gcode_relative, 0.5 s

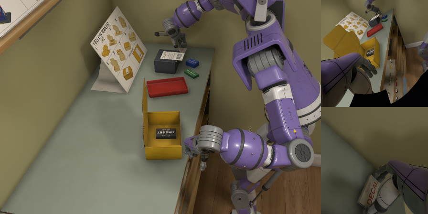R 428 -553 841, -21 3 -98, -14 -99 0, 74, tips 15 2 125, 24 91 125, 6 91 125, -10 40 60. L 258 392 950, 0 0 -100, -50 86 0, 54, tips 15 -13 124, 24 -81 125, 6 -81 126, -10 -40 66. Base. Camera 204 1338 1921, 14 -78 -61, -99 -15 -4

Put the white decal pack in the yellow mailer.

T1 G91 G1 X0.3 Y0.1 Z85.0 A0.0 B0.0 C0.0 S59.3
T1 M100 (middle) 0.1 1.2 0.7
T1 M100 (ring) 0.0 1.9 -3.3
T2 G91 G1 X0.0 Y0.0 Z0.0 A0.0 B0.0 C0.0 S54.2
